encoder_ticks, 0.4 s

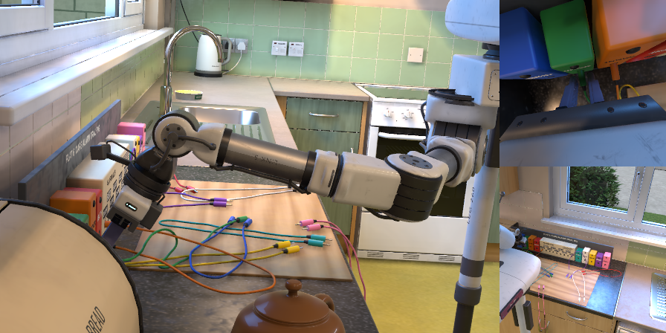R joints -67 87 77 72 100 72 -5, 880 326 60, 49 1 -87, 0 -100 -1, 19. Torso joints 630. Base. Camera 705 1407 456, -4 -97 -22, -100 3 7
1289,3039,2929,2869,3180,2862,1997,19,630,0,0,2048

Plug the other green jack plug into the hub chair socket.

1273,3039,2911,2895,3184,2883,1989,19,630,0,0,2048
